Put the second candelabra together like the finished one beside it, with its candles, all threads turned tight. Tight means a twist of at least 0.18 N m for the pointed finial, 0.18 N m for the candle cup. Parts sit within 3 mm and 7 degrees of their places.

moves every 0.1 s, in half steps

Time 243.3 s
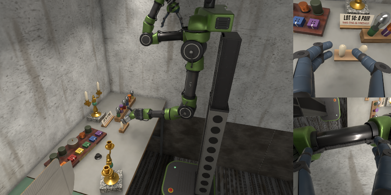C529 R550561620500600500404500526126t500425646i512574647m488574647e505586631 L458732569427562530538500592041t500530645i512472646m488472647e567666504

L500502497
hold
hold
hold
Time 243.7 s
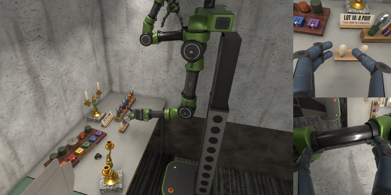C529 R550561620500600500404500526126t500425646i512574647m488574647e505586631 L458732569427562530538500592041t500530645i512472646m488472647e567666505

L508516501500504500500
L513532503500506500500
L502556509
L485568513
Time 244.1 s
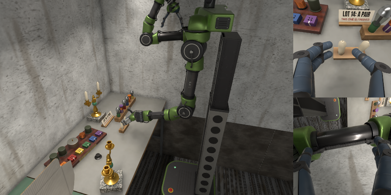C529 R550561620500600500404500526126t500425646i512574647m488574647e505586631 L459737570428562532540500592041t500530645i512472646m488472647e565666505

L473570514
L470564514
L475554510
L481542508
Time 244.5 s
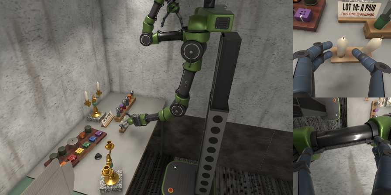C529 R549561621500600500404500526126t500425646i512574647m488574647e505586631 L454747572428562532540500591041t500530645i512472646m488472647e555665509

L489526506
hold
L500504500
hold
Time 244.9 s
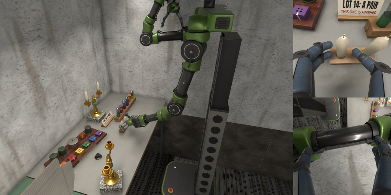C529 R550561620500600500404500526126t500425646i512574647m488574647e505586631 L453750573428562532540500591041t500530645i512472646m488472647e551665511

hold
hold
Lt500493500i500508500m500508500
Lt500489500i500512500m500512500
Lt500489500i500512500m500512500
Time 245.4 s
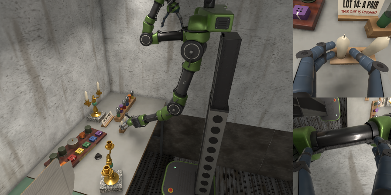C529 R550561620500600500404500526126t500425646i512574647m488574647e505586631 L453750573428562532540500591025t500522645i512480647m488480647e551664511

Lt500489500i500510500m500507500
Lt500496501i500505500m500505500
Lt500501500i500501500m500502500
Lt500496498i500505498m500506498
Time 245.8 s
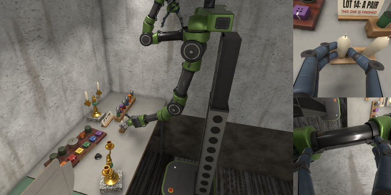C529 R550561620500600500404500526126t500425646i512574647m488574647e505586631 L453750573428562532540500591017t500518646i512484647m488484647e551665511

Lt500489495i500509496m500509496
Lt500485493i500511495m500511495
Lt500486494i500510496
L502486499m500511496
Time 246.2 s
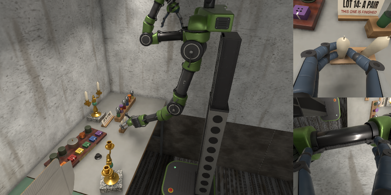C529 R550561620500600500404500526126t500425646i512574647m488574647e505586631 L453750573428562532540500591014t500516644i512486646m488485646e551665511

L502466499i500511496
L502446493
L499434483501498502500
L495428460500494500500
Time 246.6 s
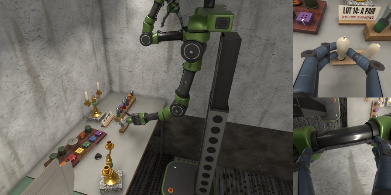C529 R550561620500600500404500526126t500425646i512574647m488574647e505586631 L453743571428562532540500592014t500516644i512486646m488485646e555665509

L488428429500488500500
L482426403500484500500
L480426384500480500500
L478426376501480502500
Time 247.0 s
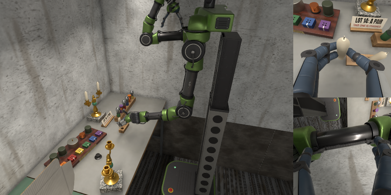C529 R550561620500600500404500526126t500425646i512574647m488574647e505586631 L450731557426562526533500594014t500516644i512486646m488485646e563666506

L477424371500478503500
L477426371498478501500
L477424371498478501500
L477424371500478500500
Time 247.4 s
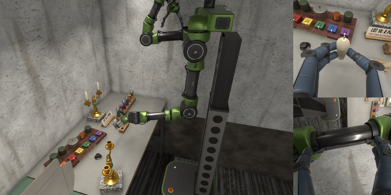C529 R550561620500600500404500526126t500425646i512574647m488574647e505586631 L446720537423561518522500597014t500516644i512486646m488485646e569666504

L477424371500478500500
L477426371500478500500
L477424371498478501500
L477424371498478501500
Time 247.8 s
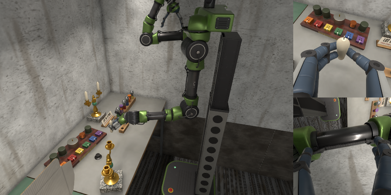C529 R550561620500600500404500526126t500425646i512574647m488574647e505586631 L442709518422562509511500599014t500516644i512486646m488485646e570666505

L477424371498478501500
L477424371500478500500
L476424370500478500500
L478424370500478500500
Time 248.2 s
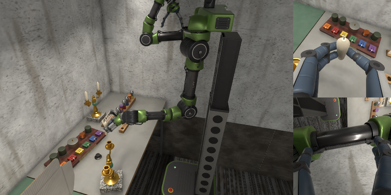C529 R550561620500600500404500526126t500425646i512574647m488574647e505586631 L438697498421561500500499600014t500516644i512486646m488485646e566666504

L486426369500476500500
L501426372498476501500
L523432377498474501500
L543442398498476501500
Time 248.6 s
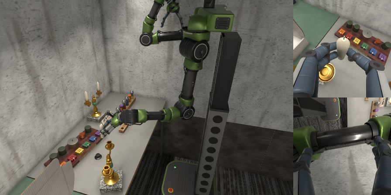C529 R549561620500600500404500526126t500425646i512574647m488574647e505586631 L438687478422561491488499599014t500516644i512486646m488485646e562666502

L557460427500478500500
L552476457499484498500
L538488479
hold
